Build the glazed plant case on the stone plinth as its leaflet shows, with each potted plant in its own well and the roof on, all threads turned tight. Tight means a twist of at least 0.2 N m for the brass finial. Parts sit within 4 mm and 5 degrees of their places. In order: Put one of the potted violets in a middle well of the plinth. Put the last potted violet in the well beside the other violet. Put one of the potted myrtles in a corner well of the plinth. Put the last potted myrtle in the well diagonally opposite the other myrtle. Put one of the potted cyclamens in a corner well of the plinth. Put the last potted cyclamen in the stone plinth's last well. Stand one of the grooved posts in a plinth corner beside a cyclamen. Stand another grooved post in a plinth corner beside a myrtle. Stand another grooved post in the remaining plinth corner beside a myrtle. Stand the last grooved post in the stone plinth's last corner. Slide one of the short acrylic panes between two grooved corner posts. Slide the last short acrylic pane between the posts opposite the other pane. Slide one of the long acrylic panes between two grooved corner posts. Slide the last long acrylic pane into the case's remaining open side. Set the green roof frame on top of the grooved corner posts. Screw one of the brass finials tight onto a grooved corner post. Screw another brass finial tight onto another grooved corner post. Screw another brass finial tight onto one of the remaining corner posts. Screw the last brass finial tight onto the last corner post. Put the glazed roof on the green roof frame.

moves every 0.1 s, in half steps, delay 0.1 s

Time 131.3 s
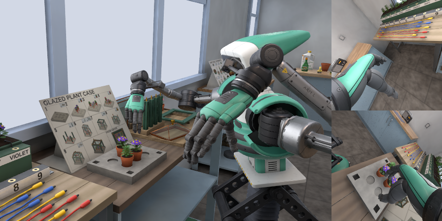C515 R471597557499600499495499400058t515510625i524584625m506583625r490540566l478539560e527582628 L524555402500600500590500545096t515512623i521394624m504394625r487393622l472396602e613557403

R520508602501530498500
R518508592500528500500
R514506575500522500500
R510502554501516498500
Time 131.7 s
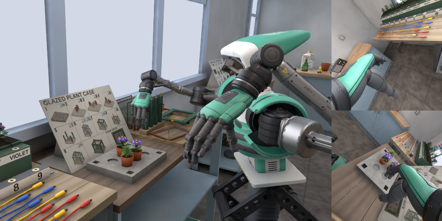C515 R475598577500600499475499403058t515510625i524584625m506583625r490540566l478539560e543579642 L524555402500600500590500545096t515512623i521394624m504394625r487393622l472396602e613557403

R506502533
R503500514
R500500504500500500500
hold
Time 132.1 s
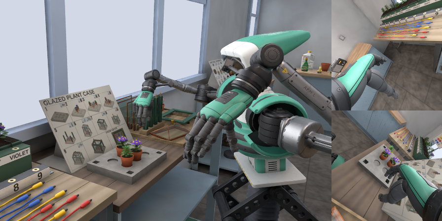C515 R476599583501600499470500405058t515510625i524584625m506583625r490540566l478539560e550576645 L524555402500600500590500545096t515512623i521394624m504394625r487393622l472396602e613557403

hold
B500500501
B498501511
B495503528
B493505545
